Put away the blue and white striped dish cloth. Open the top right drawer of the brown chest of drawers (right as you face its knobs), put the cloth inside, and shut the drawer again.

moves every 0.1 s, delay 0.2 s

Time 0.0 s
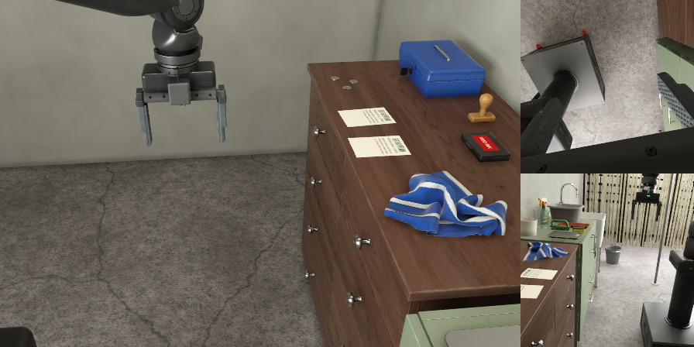C534 R467613443499600500600501510110e390525386

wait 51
R505505503501503499460
R512511506503507497460
R519518509505511496460
R524523511507514495500
R527526513508515494460
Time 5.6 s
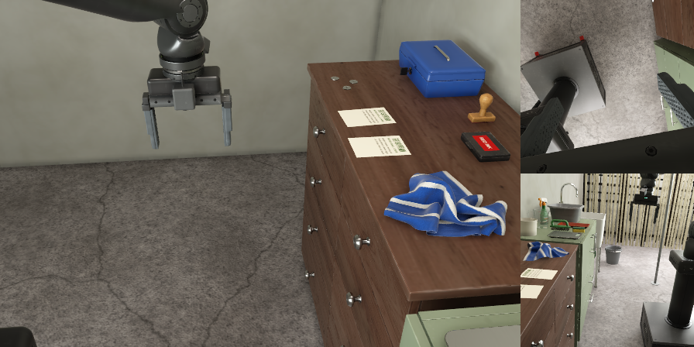C534 R472617445503600504600497500103e392525389

R529527513508516493467
R529527513508517493500
R529527513508517494500
R529527513508516494500
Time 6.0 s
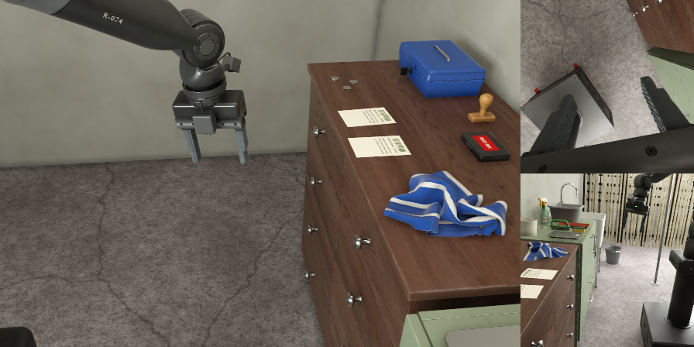C534 R484629451514598513596489475070e400527394

R529527513507516493500
R529527513508517493500
R529527513508517493500
R529526513508516493500
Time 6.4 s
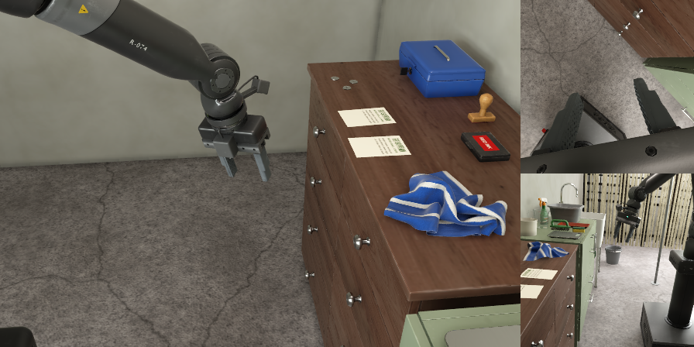C534 R497641456527594519585485450061e408532402

R529526513508516494500
R529527512508516494500
R528527512508516493500
R529526511507517493500
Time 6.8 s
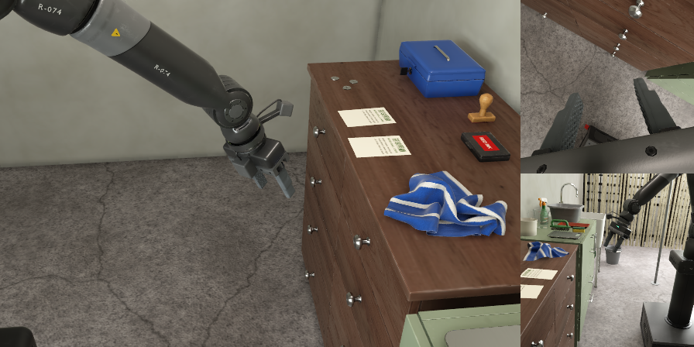C534 R509653462541589521569485429061e416538413

R529526511507517493500
R529526510508516493500
R529527508508516494500
R530527507508517494500
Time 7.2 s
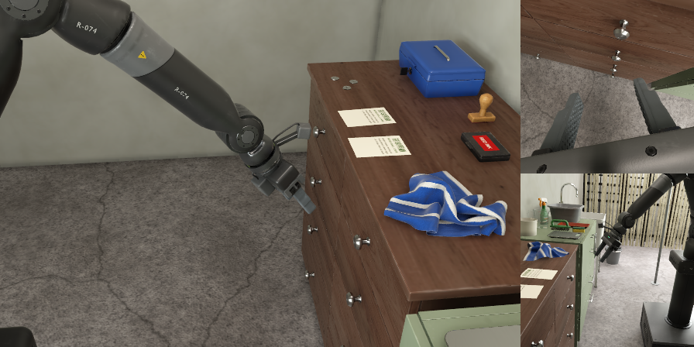C534 R522665466554582518547488413061e421549428

R529527507508517493500
R528526505507516493500
R526524504506514494500
R520518502505511495500
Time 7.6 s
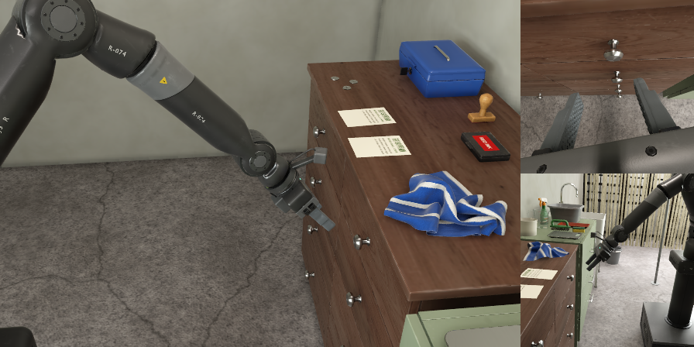C534 R535676469565575512523495403061e425564443

R514513501504508497500
R507506500
R502502501501501499500
hold
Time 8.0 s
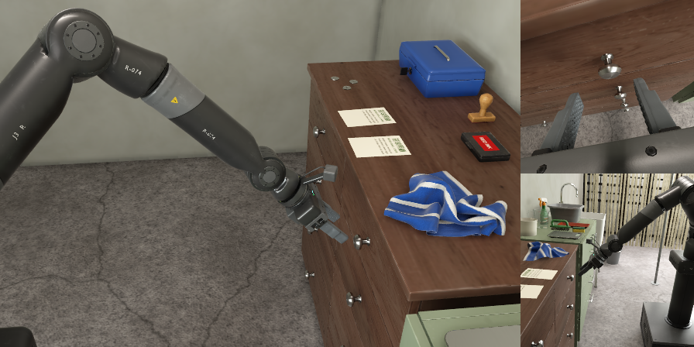C534 R542683469570571508511500401061e426574451

hold
hold
hold
hold
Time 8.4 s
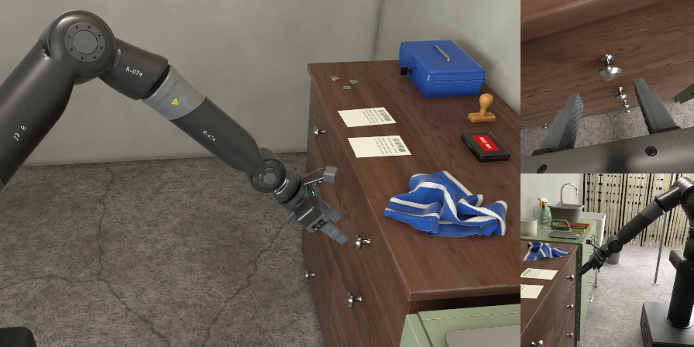C534 R542682469571570508511500401061e426574451

hold
hold
hold
hold
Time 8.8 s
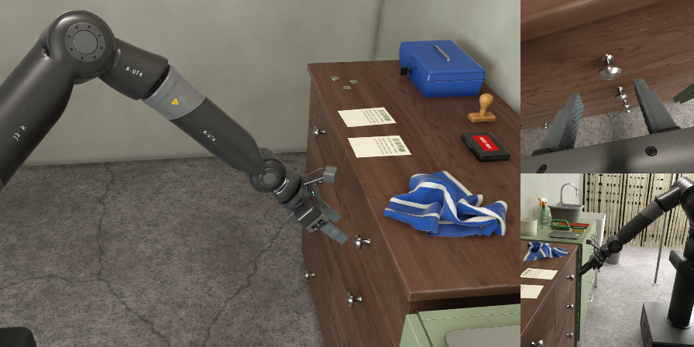C534 R542682469571570508511500401061e426574451

hold
hold
hold
hold
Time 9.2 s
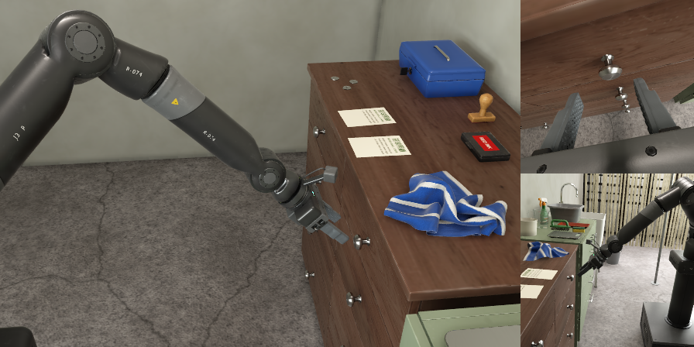C534 R542682469570570508511500401061e426574451

hold
hold
hold
hold
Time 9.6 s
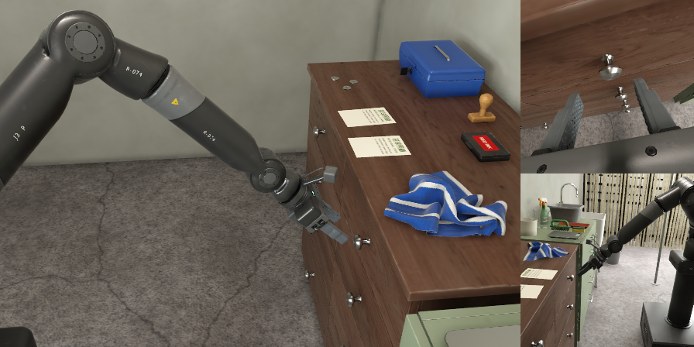C534 R542682469570570508511500401061e426574451

hold
hold
hold
hold
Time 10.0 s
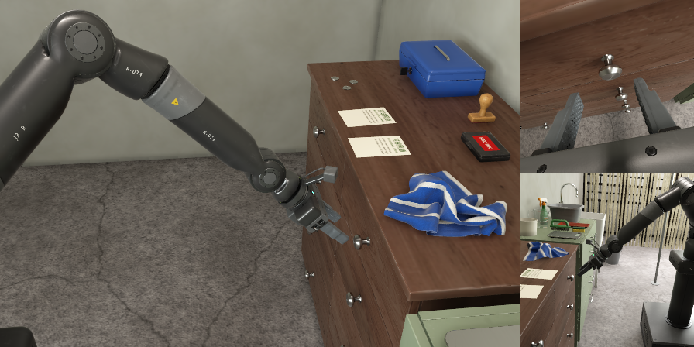C534 R542682469570570508511500401061e426574451

hold
hold
hold
hold
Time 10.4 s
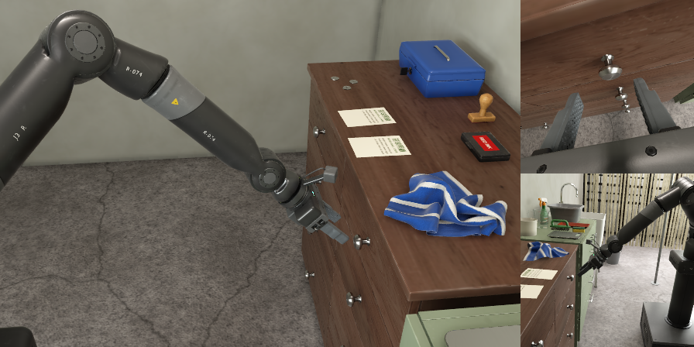C534 R542682469570570508511500401061e426574451

hold
hold
hold
R508506499
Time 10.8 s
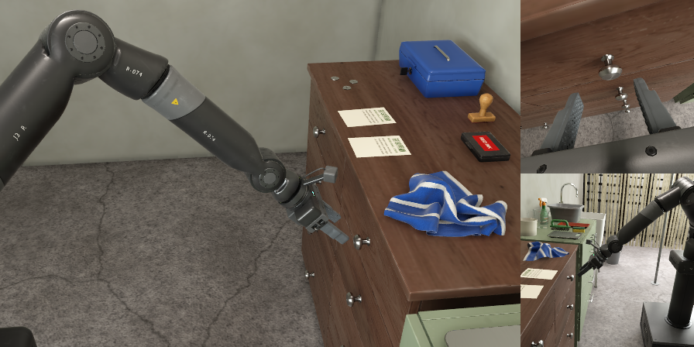C534 R542682469570570508511500401061e426574451

R516513498
R521519497499501501500
R521519499
R519518500500500500500
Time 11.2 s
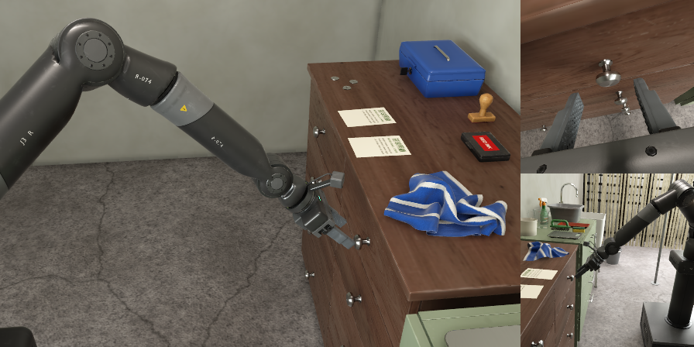C534 R547687469570571507510500401061e431580451

R515514501
R509508501
hold
R500500500
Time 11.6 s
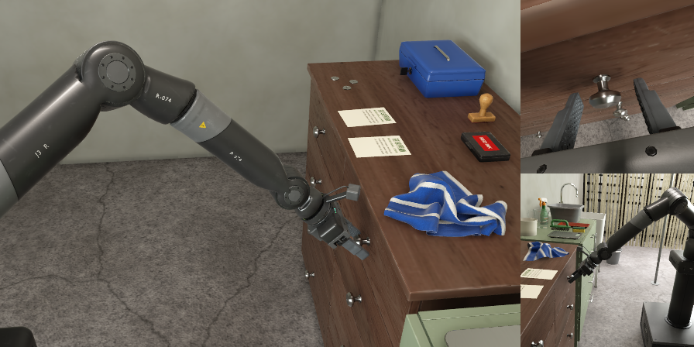C534 R554694469570571507510500401061e437587451

hold
R500500500500500500460
R500500500500500500460
R499500500500500500460
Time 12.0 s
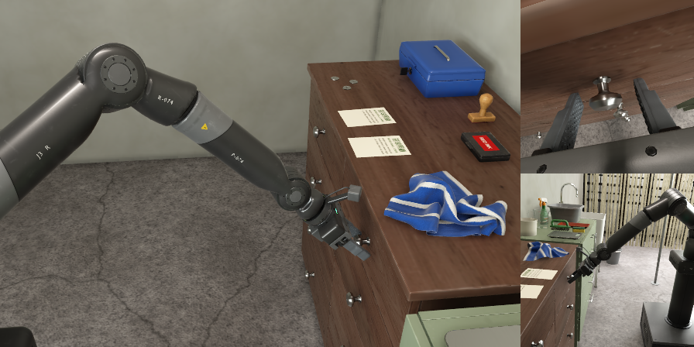C534 R554694469570571507510500401061e437587451

hold
hold
R500499500500500500460
R500500500500500500460
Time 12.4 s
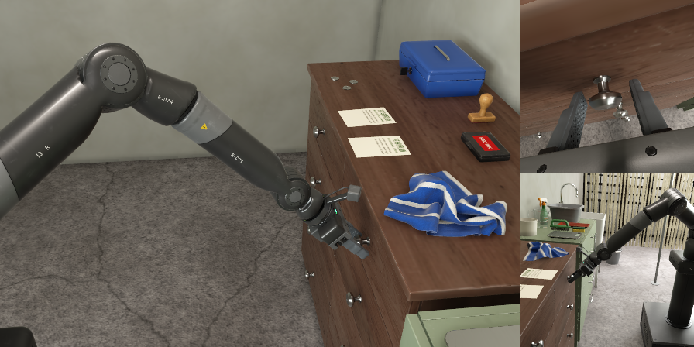C534 R554694469570571507510500401042e437587451

R501500498500500500466
R500500498
R496500498
R489500497
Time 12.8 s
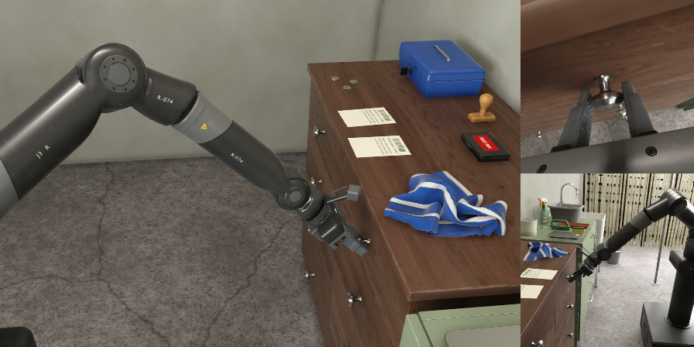C534 R554694470570571507510500401034e437587451

R480500496
R470500495
R461500495
R457500494
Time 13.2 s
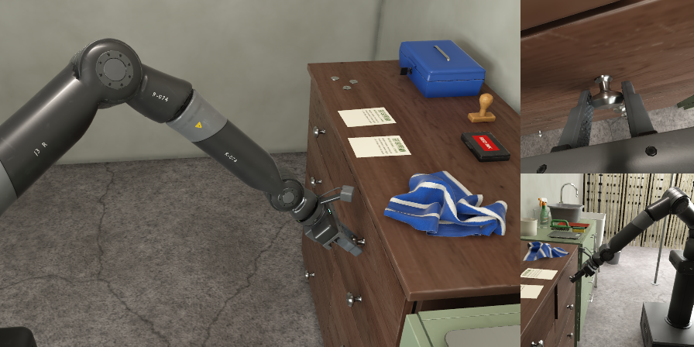C534 R547694469571570507510500401034e433583452

R455500494
R455500494
R456500494
R455500494
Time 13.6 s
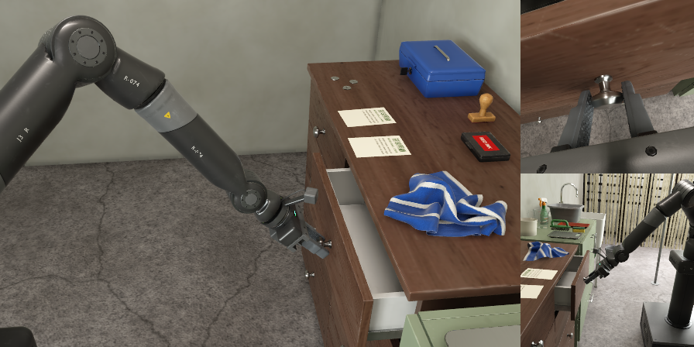C534 R528694467571570507510500401034e422575454

R455500494
R455500494
R455500494
R455500494
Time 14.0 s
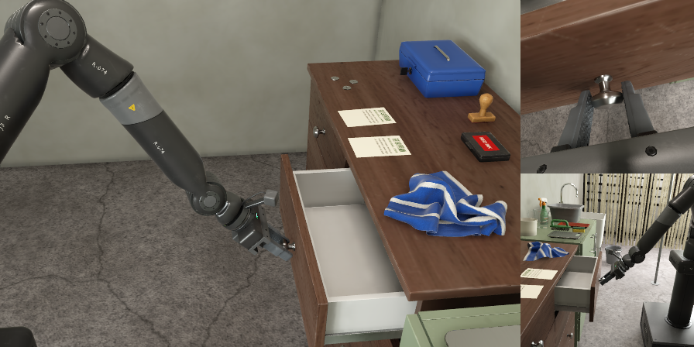C534 R508694465571570507510500401034e411569455

R457500494
R462500494
R470500495
R479501496
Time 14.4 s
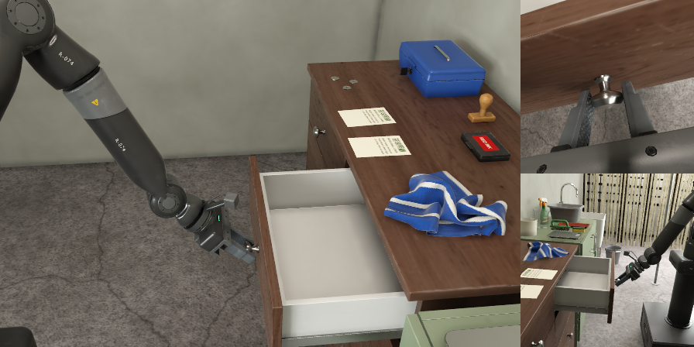C534 R490694463571570507510500400034e399565457

R489501497
hold
hold
R500501498500500501540
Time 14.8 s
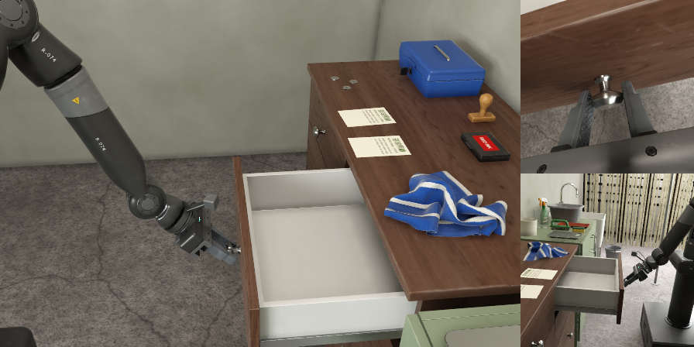C534 R484693462571570507510500400034e395564457

R499501498500500501540
R499501498500500500540
R498501498500500500540
R497500498500500501540
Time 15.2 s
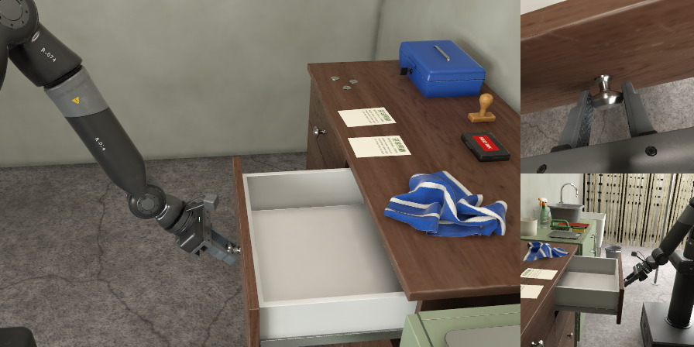C534 R484693462571570507510500400034e395564457

R492493499500500501540
R486486499500500500540
R486475499500499500540
R490465499499499501540
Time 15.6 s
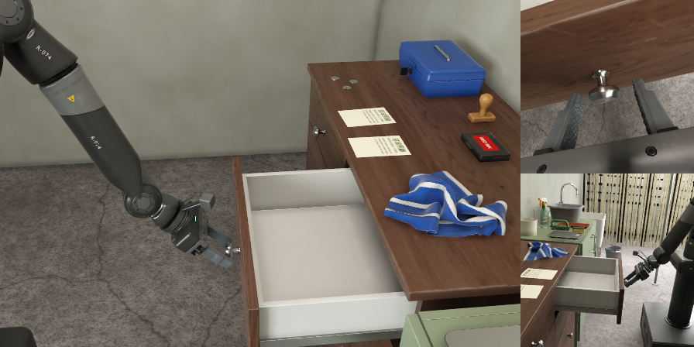C534 R480691461570571507510500400067e391561455

R496455499499499502534
R502449501
R507447500500499501500
R511448501500498502500
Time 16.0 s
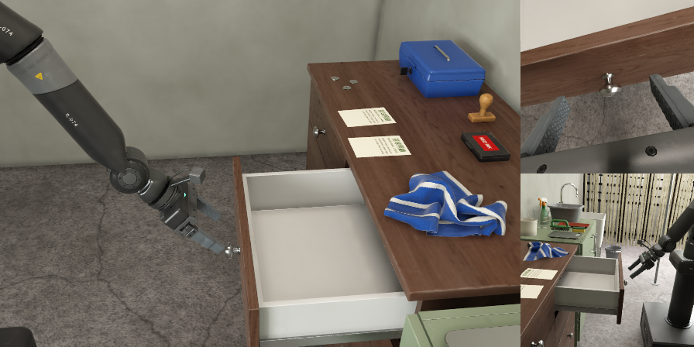C534 R478672461569572508512499401103e379549445

R521451500499498502500
R530457500499499502500
R539466499500499502500
R547475498500498502500
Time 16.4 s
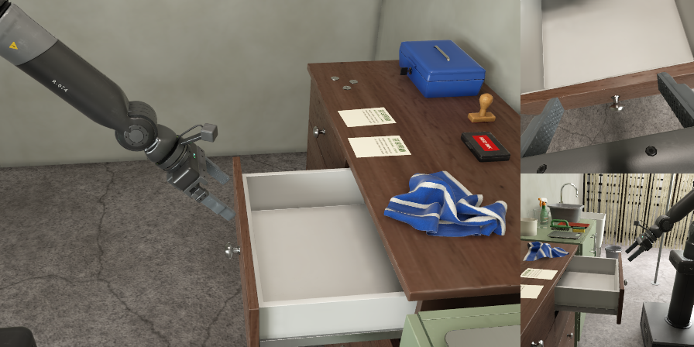C534 R487651462566575509514499401110e372544438

R551484498
R553489498499499501500
R553492498499499502500
R553492498500498502500
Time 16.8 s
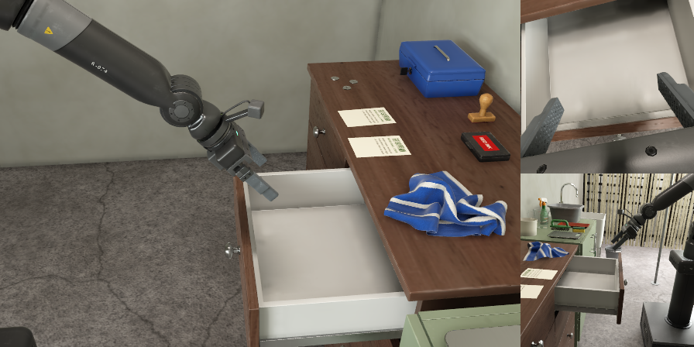C534 R508643461563577510516499401110e388544437

R553492498e542512500
R553492498500499501500e540516503
R552493499500498502500e541518502
R553492498500498502500
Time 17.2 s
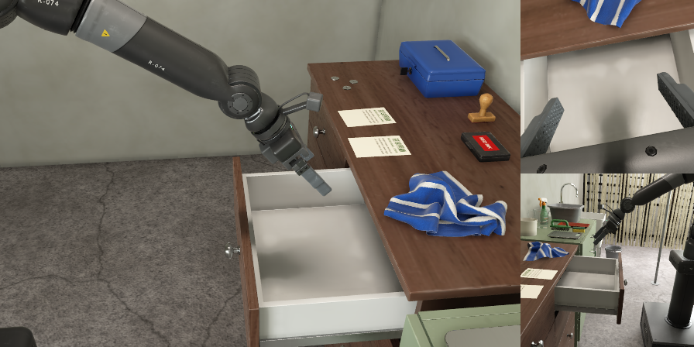C534 R532640460561578511518499402110e407550438

R553493498
R553495498500499501500
R553499498500498502500
R553502498
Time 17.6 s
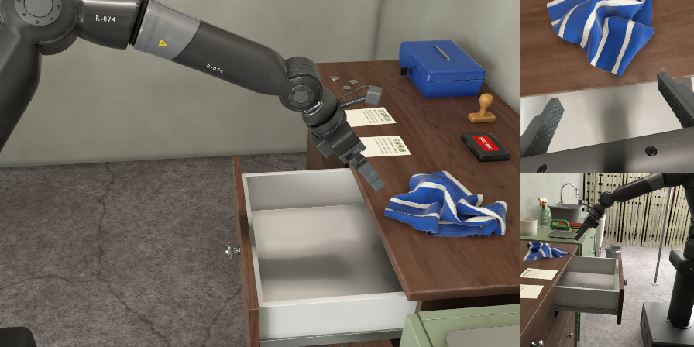C534 R555637459558580512521499402110e426560438

R551507498500499501500
R546509498500498501500
R536509499501498501500
R524507500
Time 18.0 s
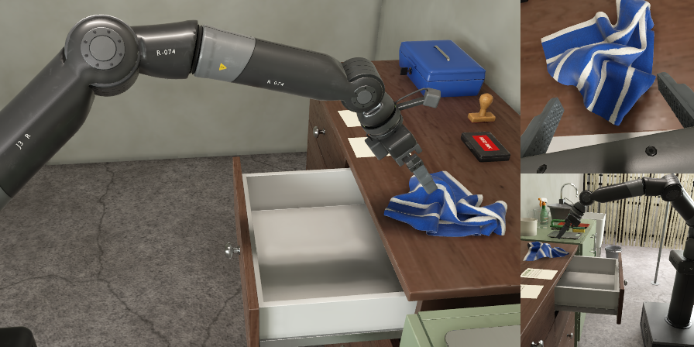C534 R577640458556582512523499403110e446576434

R512504500
R503501500500500500500
hold
hold
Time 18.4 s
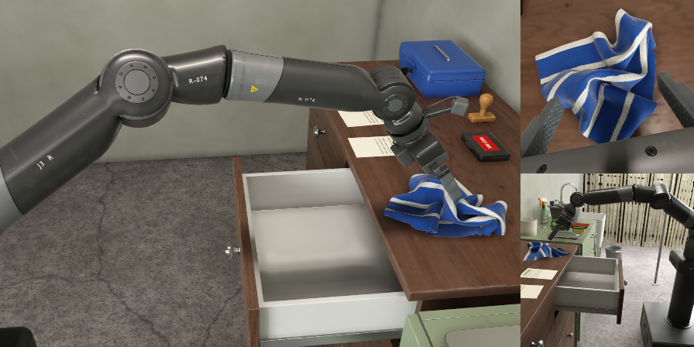C534 R584642458555582514524500403110e453583432

hold
hold
hold
hold
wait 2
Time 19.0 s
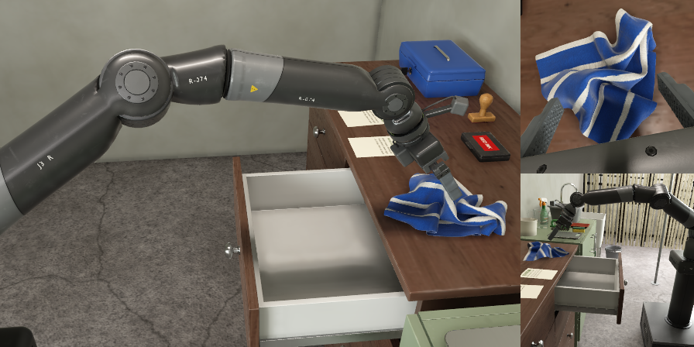C534 R583642458555582514524500403110e453583432

hold
hold
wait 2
R507509503500500500460
R514520506500500499460
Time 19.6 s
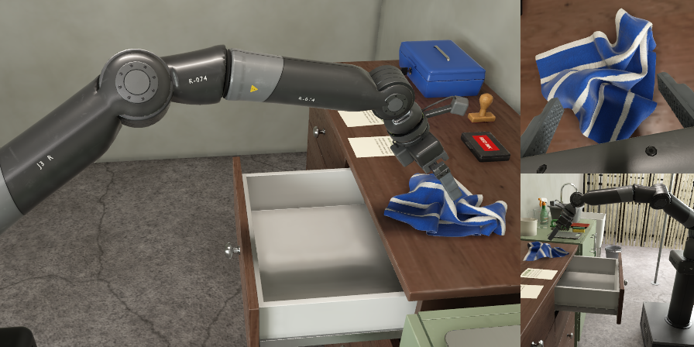C534 R583642458555582514524500403110e453583432

R515533506500500499460
R513538505
R508535503500500500460
R504524501501500499460
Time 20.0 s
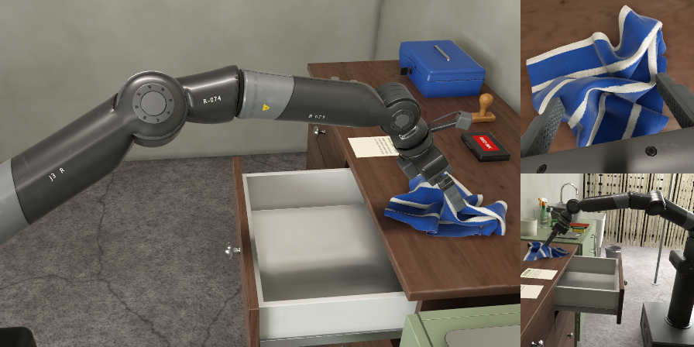C534 R589655461556582513524500403098e459595431

R501511500501500499490
R500504500500500500490
R500500500500500500490
R500500499500500500490
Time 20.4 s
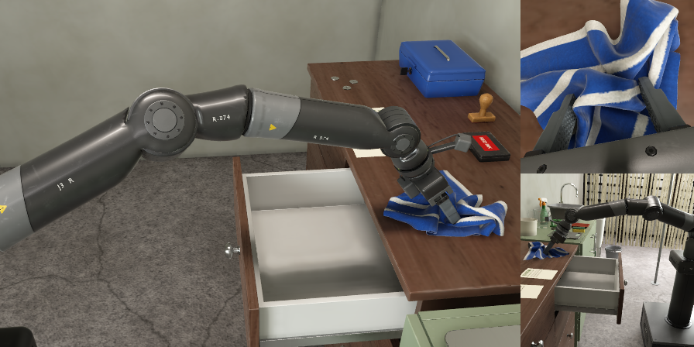C534 R590661461556582514524500403062e460598431

R500499500500500500490
R500500500500500500490
R500500500500500500490
R499500500500500500490
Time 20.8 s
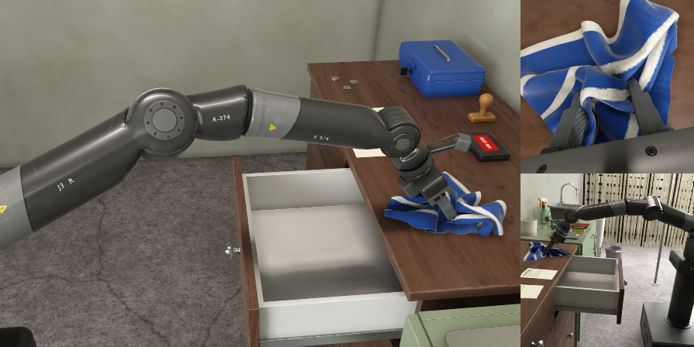C534 R590661461556582514524500403042e460598431

R499500500500500500490
R500499500500500500490
R500499500500500500490
R500500500500500500490
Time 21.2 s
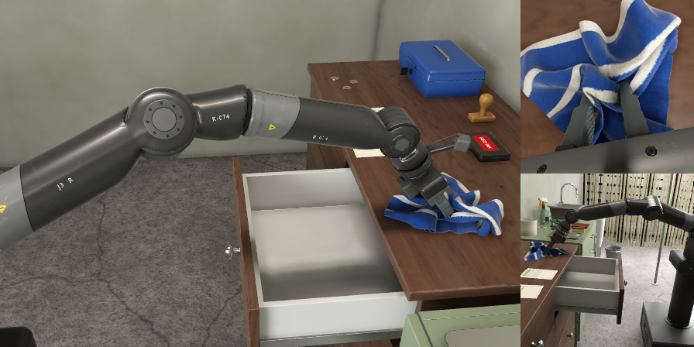C534 R590661461556581514524500403022e460598431

R500500500500500500491
R500499500500500501494
R498492500500500502495
R495483500499501504500
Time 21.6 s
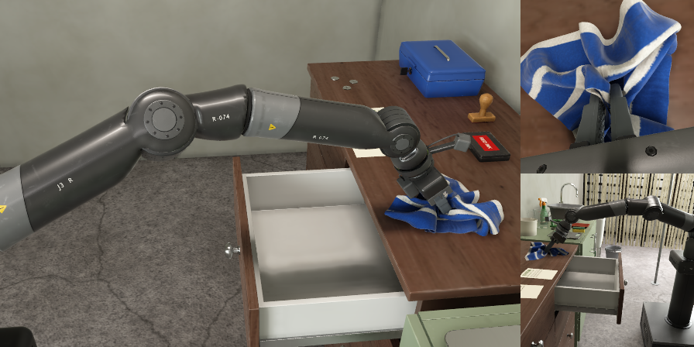C534 R590661461556582514524500403006e460598431

R490469500499501506500
R486459500498502509500
R480453501498502511500
R474454502498502512500
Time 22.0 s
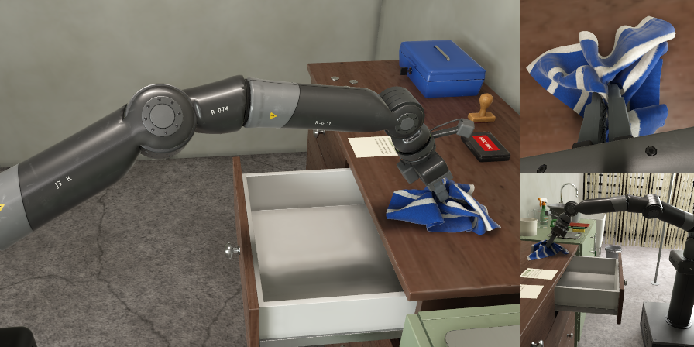C534 R586649461549587511522501402006e461595429

R467457502498503513500
R460463503497503514500
R453471505497503514500e482477511
R447478505498503514500
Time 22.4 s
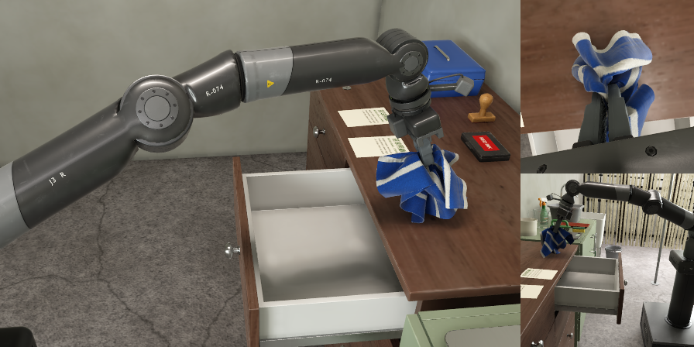C534 R572631462532595507518501402006e459589426

R444487506498503513500
R443493506498502512500
R444498506497502512500
R447499505498502511500
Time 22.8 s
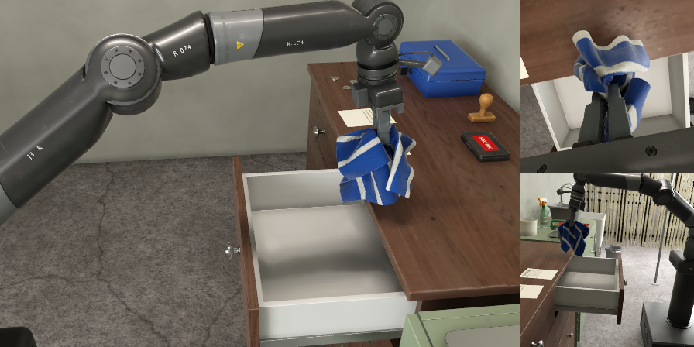C534 R549624465514599503514501401006e445574434

R457500504498502509500
R470499503499501507500e483491507
R484501502e492497505
R494501501
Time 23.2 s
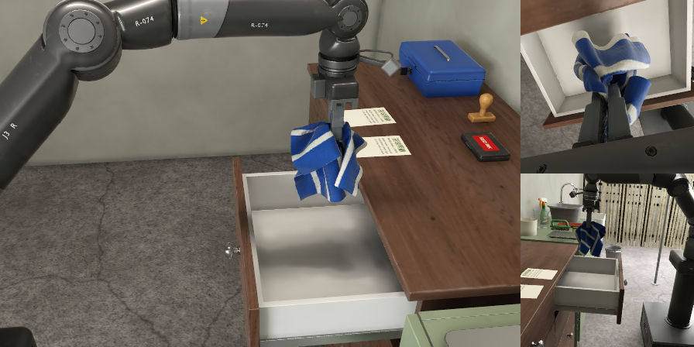C534 R531623466501600500511500401006e434566438

hold
hold
hold
hold
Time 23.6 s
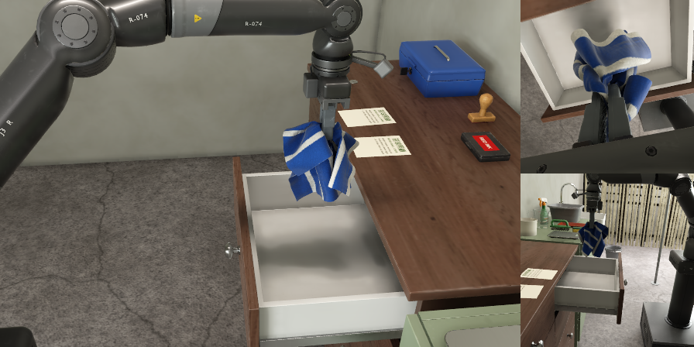C534 R529624467500600500511500401006e433565438

hold
hold
hold
R500499500
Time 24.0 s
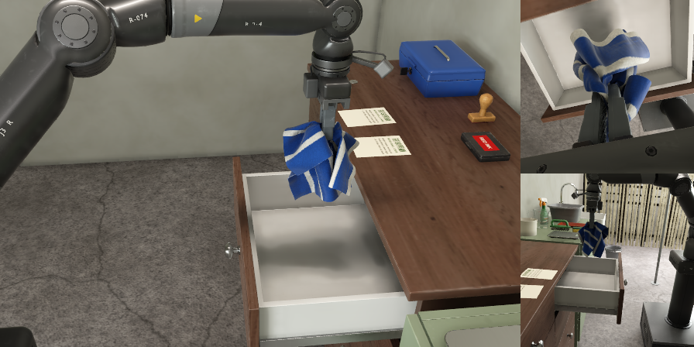C534 R529624467500600500511500401006e433565438

hold
hold
hold
hold
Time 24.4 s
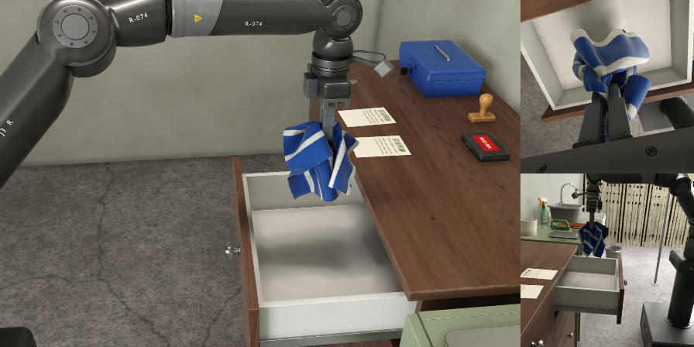C534 R529624467500600500511500401006e433565438

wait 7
R500509500
R500520500500501500500
R500533500
R500542500
R500549500
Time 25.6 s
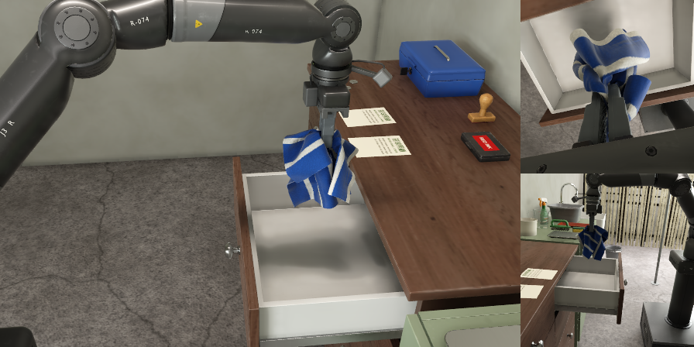C534 R529632467500600500510501401006e433566439

R500550500
R500551500e504518512
R500551500
R500552500
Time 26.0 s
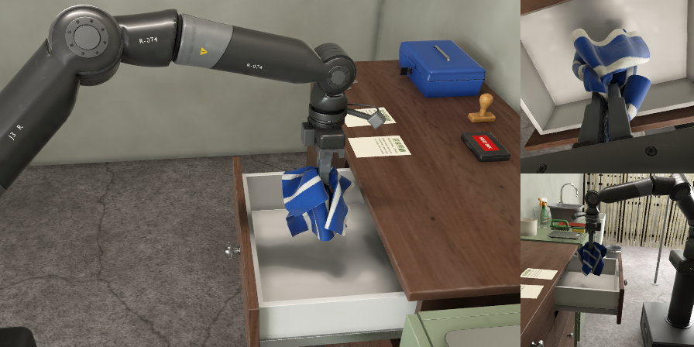C534 R529654467500600500510500401006e434573444

R500550500
R500549500
R500547500
R500541500
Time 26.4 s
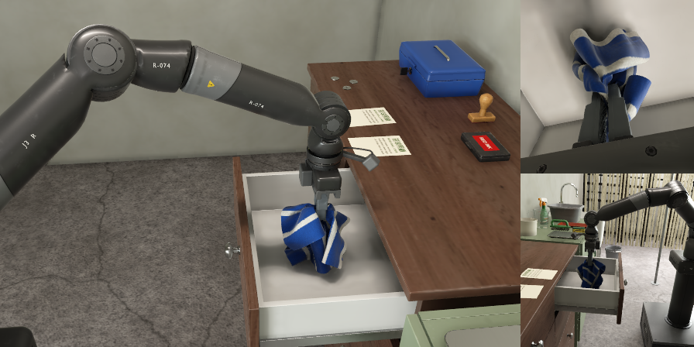C534 R529676467500600500510500401006e437581447

R500533500
R500525501
R500519500
R500510500
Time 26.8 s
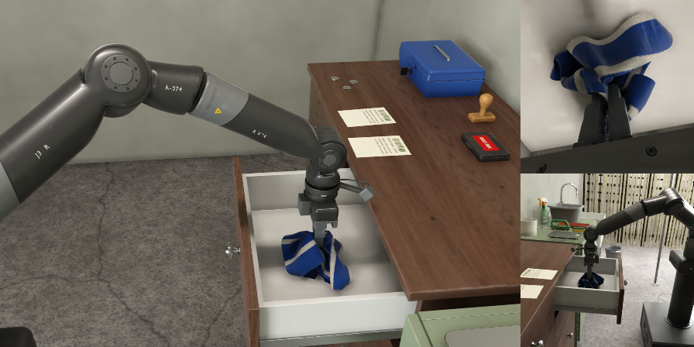C534 R529692467500600500510500401006e441589449

hold
hold
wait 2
R500499500500500500540
R500498500500500500540
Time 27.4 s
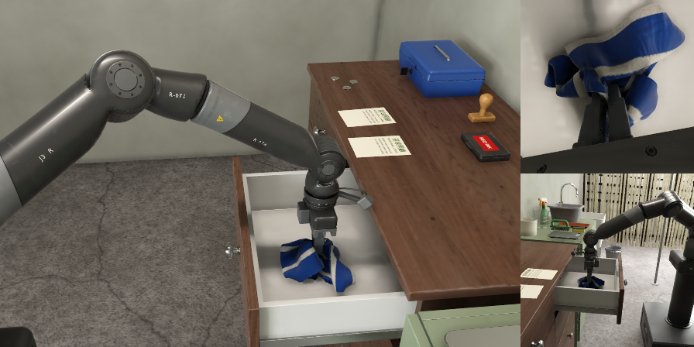C534 R529694467500600500510500401006e441590449

R500498500500500500540
R500496500500500500540
R500489500500500500540e495496502
R499479500500500499540
R498467500500500498540
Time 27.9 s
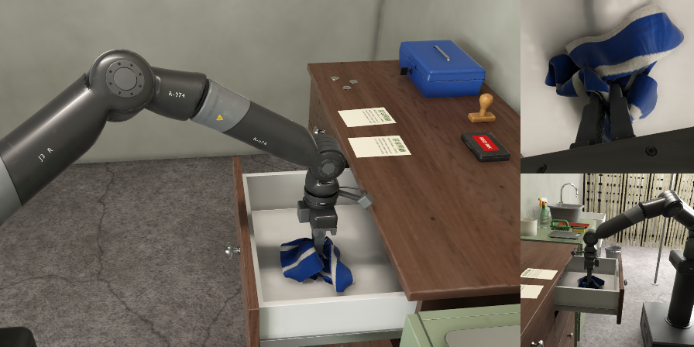C534 R529693467500600500510500401018e440589449

R498456499500500497540
R497450499500500496535
R493450500500500496500
R483455498500500494500
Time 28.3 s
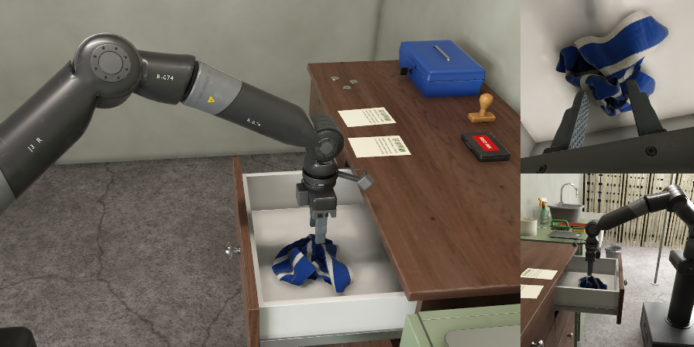C534 R528677466504600500510500401054e434578448

R472462497500500492500
R461475496501500490500e447461499
R454489495501500489500
R451497496501500488500
